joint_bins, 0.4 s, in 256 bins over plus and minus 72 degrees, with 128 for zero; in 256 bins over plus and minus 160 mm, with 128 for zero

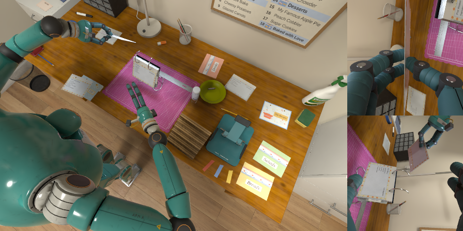R joints 26 81 -37 131 -18 8 94, 397 -123 284, 46 88 -15, 17 8 98, 120, tips 0 -69 145, 12 68 146, -12 68 147. L joints 56 55 -29 113 48 -74 55, 584 179 314, 73 -26 -63, -67 -10 -74, 0, tips 0 8 145, 12 -6 146, -12 -4 146. Torso joints 485. Base. Camera 218 -458 948, 28 20 -94, 55 -83 -1

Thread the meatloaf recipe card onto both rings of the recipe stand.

128 128 128 128 128 128 128 243 128 128 128 128 128 128 128 128 128 171 98 116 75 149 100 121 0 128 128 128 128 128 128 128 128 128 128 128 128 128
